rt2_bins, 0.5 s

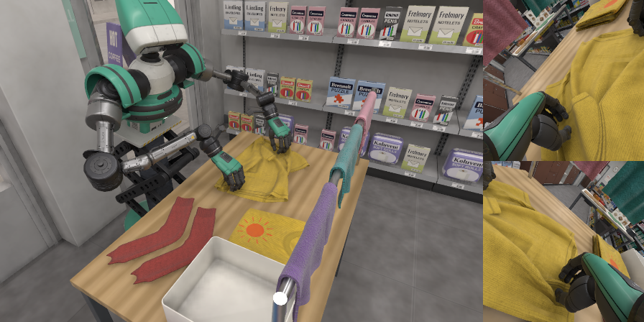R 493 -121 16, 1 0 -100, 100 0 1, 19, tips 16 33 123, 21 66 125, 4 66 125, -12 64 122, -28 65 109. L 552 169 22, -1 0 -100, -91 42 1, 15, tips 16 -36 122, 21 -64 124, 4 -67 125, -13 -65 122, -27 -67 109. Base. Camera 919 -850 666, -39 74 -55, 89 46 -2

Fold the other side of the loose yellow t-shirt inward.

0 128 128 128 128 128 128 232 128 129 128 128 126 128 128 127 128 128 127 128 128 127 128 128 128 128 128 128 128 242 128 120 126 128 133 127 128 131 128 128 132 128 128 132 128 128 128 128
